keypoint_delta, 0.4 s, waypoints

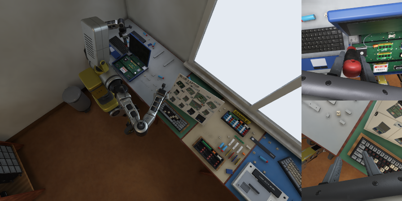R 56 1095 510, 1 97 26, 100 1 -5, 48. L -284 1077 1151, 0 100 0, 38 0 -92, 33. Base. Camera 1268, -2 91 41, 100 2 0

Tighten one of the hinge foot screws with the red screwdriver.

R500500501 L501506498456500505540500493 B500500500
